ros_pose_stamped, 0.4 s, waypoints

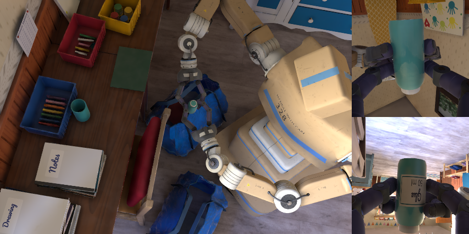R 393 -275 163, 38 72 -57, -89 45 -3, 29, tips 0 -22 146, 0 23 146. L 396 -270 187, -23 -97 2, 97 -23 0, 33, tips 0 24 146, 0 -25 146. Camera 819 105 1508, -24 -26 -93, -82 58 5
right_pose: {position: {x: 0.3930, y: -0.2750, z: 0.1626}, orientation: {x: -0.471, y: 0.751, z: 0.232, w: 0.399}}
right_gripper: {position: 0.0288}
right_thumb: {thumb_x: 0.0000, thumb_y: -0.0220, thumb_z: 0.1457}
right_index: {index_x: 0.0000, index_y: 0.0234, index_z: 0.1463}
left_pose: {position: {x: 0.3958, y: -0.2699, z: 0.1868}, orientation: {x: 0.550, y: 0.432, z: -0.561, w: 0.443}}
left_gripper: {position: 0.0325}
left_thumb: {thumb_x: 0.0000, thumb_y: 0.0238, thumb_z: 0.1456}
left_index: {index_x: 0.0000, index_y: -0.0253, index_z: 0.1458}

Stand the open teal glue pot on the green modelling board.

right_pose: {position: {x: 0.3915, y: -0.2834, z: 0.1663}, orientation: {x: -0.469, y: 0.751, z: 0.228, w: 0.405}}
right_gripper: {position: 0.0140}
right_thumb: {thumb_x: 0.0000, thumb_y: -0.0054, thumb_z: 0.1391}
right_index: {index_x: 0.0000, index_y: -0.0013, index_z: 0.1366}
left_pose: {position: {x: 0.3960, y: -0.2699, z: 0.1865}, orientation: {x: 0.550, y: 0.432, z: -0.560, w: 0.443}}
left_gripper: {position: 0.0579}
left_thumb: {thumb_x: 0.0000, thumb_y: 0.0375, thumb_z: 0.1457}
left_index: {index_x: 0.0000, index_y: -0.0368, index_z: 0.1459}
